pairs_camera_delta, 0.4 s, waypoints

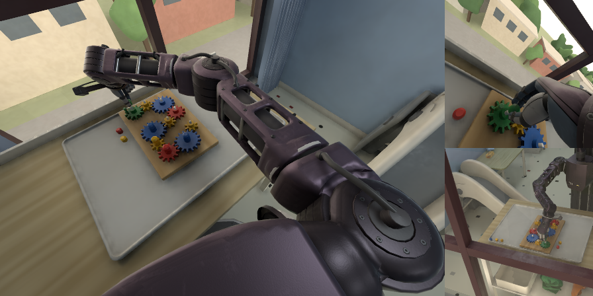R -324 -161 564, 0 52 85, -47 -75 46, 14, tips 13 25 105, 20 51 106, 6 52 106, -9 35 49, -18 34 45. Base. Camera 493, 0 -52 -86

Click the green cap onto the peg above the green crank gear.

position x=+0 y=+0 z=+4 rotation rx=+0.3 ry=+0.0 rz=+0.1 grip=-13 thumb thumb_x=+1 thumb_y=+7 thumb_z=-2 index index_x=-1 index_y=-4 index_z=-2 middle middle_x=+0 middle_y=-4 middle_z=-2 ring ring_x=+0 ring_y=+0 ring_z=+0 little little_x=+0 little_y=+0 little_z=+0 | base forward=+0 left=+0 turn_left=+0.0
